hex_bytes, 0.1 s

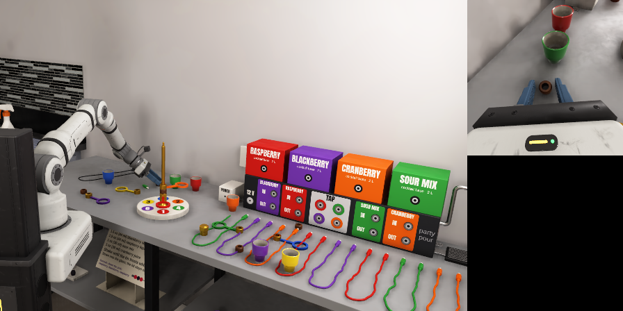R -329 634 1839, 75 66 6, 7 0 -100, 40. Base. Camera 1518, 1 26 97, 100 -5 0

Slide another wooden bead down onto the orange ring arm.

7F180180C800800800A1F800800800
